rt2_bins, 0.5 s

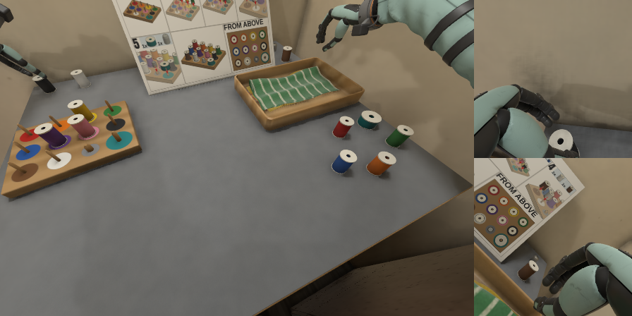R 851 -235 106, 34 14 -93, 85 38 37, 14, tips 13 26 104, 17 53 105, 4 53 105. L 793 555 56, 35 -20 -91, -45 -89 2, 42, tips 13 -12 105, 18 -66 105, 3 -67 106. Base. Head 0 28. Camera 306 0 314, 60 0 -80, 0 -100 0

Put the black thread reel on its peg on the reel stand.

0 128 128 128 128 128 128 210 128 128 128 128 128 128 128 128 128 129 129 111 128 128 128 120 128 128 128 128 128 128 128 128 128 128 128 128 128 128
